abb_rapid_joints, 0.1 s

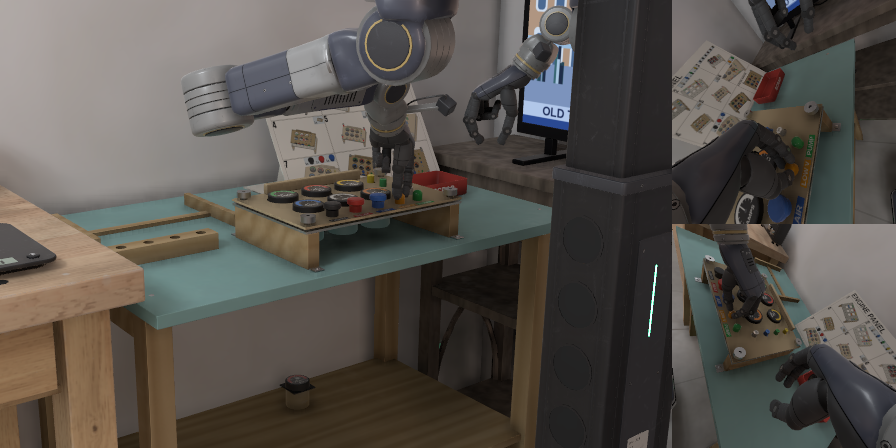R joints 94 77 -86 121 90 -64 -15, 377 -270 173, 0 0 -100, 77 64 0, 25, tips 15 27 124, 24 67 125, 6 66 125, -10 40 66, -21 39 59. L joints 24 71 -97 111 45 -62 44, 385 -55 98, 0 0 -100, -64 77 0, 5, tips 13 -37 124, 24 -56 126, 6 -58 126, -10 -40 63, -21 -39 57. Torso joints 573. Base. Camera -841 1024 500, 76 -58 -27, -61 -80 1
T_ROB_R: MoveAbsJ [93.6,76.7,-85.8,120.8,89.8,-64.5,-15.0], vmax, fine, tool0;
T_ROB_R: g_MoveTo 24.6;
T_ROB_R: Set_thumb [15.3,27.1,124.4];
T_ROB_R: Set_index [23.8,67.1,125.3];
T_ROB_R: Set_middle [6.2,66.3,125.2];
T_ROB_R: Set_ring [-9.9,40.2,65.9];
T_ROB_R: Set_little [-21.4,39.3,59.5];
T_ROB_L: MoveAbsJ [23.9,70.7,-97.3,110.8,44.5,-61.9,44.1], vmax, fine, tool0;
T_ROB_L: g_MoveTo 5.2;
T_ROB_L: Set_thumb [13.4,-37.0,123.7];
T_ROB_L: Set_index [23.9,-56.4,125.5];
T_ROB_L: Set_middle [6.0,-58.1,125.8];
T_ROB_L: Set_ring [-10.2,-40.3,63.2];
T_ROB_L: Set_little [-21.2,-39.2,57.0];
Set_torso [573.5];
Set_base [0.0,0.0,0.0];

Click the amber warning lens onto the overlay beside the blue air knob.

T_ROB_R: MoveAbsJ [93.8,76.7,-85.8,121.1,89.8,-64.5,-15.0], vmax, fine, tool0;
T_ROB_R: Set_thumb [15.4,27.9,124.4];
T_ROB_R: Set_index [23.6,67.7,125.1];
T_ROB_R: Set_middle [6.2,66.4,125.2];
T_ROB_R: Set_ring [-10.0,40.1,65.8];
T_ROB_R: Set_little [-21.2,39.3,59.3];
T_ROB_L: MoveAbsJ [23.4,71.7,-96.7,111.2,45.6,-62.7,44.5], vmax, fine, tool0;
T_ROB_L: g_MoveTo 3.2;
T_ROB_L: Set_thumb [13.4,-36.0,124.7];
T_ROB_L: Set_index [23.9,-55.4,125.5];
T_ROB_L: Set_middle [7.0,-57.1,125.8];
T_ROB_L: Set_ring [-10.2,-40.3,65.2];
T_ROB_L: Set_little [-21.2,-39.1,59.0];
